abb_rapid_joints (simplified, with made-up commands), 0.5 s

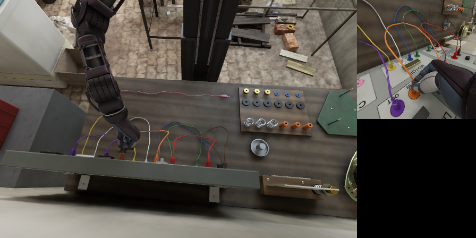R joints 33 49 -40 95 52 -54 -88, 567 -260 217, 74 -33 -58, 0 87 -50, 0, tips 14 33 106, 14 46 106, 5 37 54, -9 35 48, -18 34 44. Torso joints 887. Base. Camera 651 -64 739, -36 -6 -93, -9 100 -3
MoveAbsJ [33.3,49.0,-40.0,94.6,52.4,-53.9,-87.5], v10, fine, tool0;
g_MoveTo 0.0;
Set_thumb [13.7,33.1,105.6];
Set_index [14.3,45.6,106.1];
Set_middle [5.5,37.5,53.8];
Set_ring [-8.7,34.8,48.4];
Set_little [-18.2,34.3,43.9];
Set_torso [886.6];
Set_base [0.0,0.0,0.0];

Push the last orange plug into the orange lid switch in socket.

MoveAbsJ [34.2,48.1,-40.3,93.0,52.6,-53.7,-88.5], v20, fine, tool0;
Set_thumb [13.5,48.8,100.1];
Set_index [16.2,30.8,100.3];
Set_middle [5.5,37.9,53.4];
Set_ring [-8.6,36.2,47.0];
Set_little [-18.0,34.6,43.5];
Set_base [0.1,0.0,0.0];
